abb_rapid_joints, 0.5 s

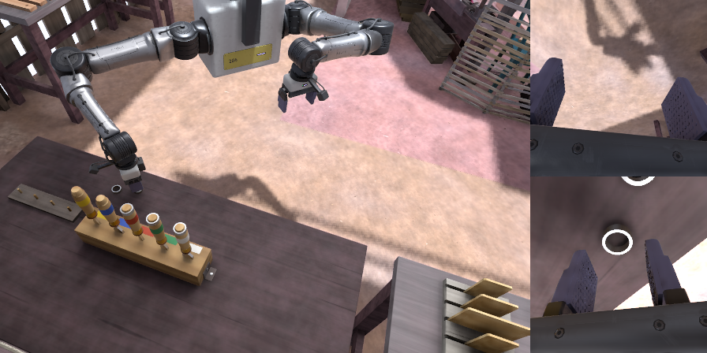R joints 80 92 -96 107 86 -74 -73, 367 -552 51, 0 0 -100, -100 2 0, 48. L joints 104 18 -85 103 105 -96 86, 448 3 277, 0 0 -100, 0 -100 0, 94. Torso joints 261. Base. Camera 1151 -518 983, -53 32 -79, 45 89 6
T_ROB_R: MoveAbsJ [80.2,92.0,-96.3,107.5,85.7,-74.5,-72.8], vmax, fine, tool0;
T_ROB_R: g_MoveTo 47.8;
T_ROB_L: MoveAbsJ [103.8,18.4,-85.2,102.8,104.9,-95.8,85.8], vmax, fine, tool0;
T_ROB_L: g_MoveTo 94.0;
Set_torso [261.2];
Set_base [0.0,0.0,0.0];

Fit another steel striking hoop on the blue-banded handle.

T_ROB_R: MoveAbsJ [79.1,91.5,-97.0,106.9,85.2,-72.7,-72.6], vmax, fine, tool0;
Set_base [0.1,0.0,0.0];
